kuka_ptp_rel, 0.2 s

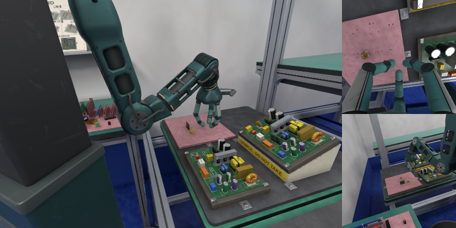R joints 39 3 119 23 -89 149, 376 -184 32, -2 1 -100, -100 3 2, 21, tips 0 -19 152, 16 9 152, -16 9 153. Torso joints 716. Base. Camera -208 -304 334, 83 40 -40, 41 -91 -6

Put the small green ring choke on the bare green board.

PTP_REL {A1 -7.82, A2 4.21, A3 -6.66, A4 -1.46, A5 3.10, A6 0.82}
GRIP(21.0)
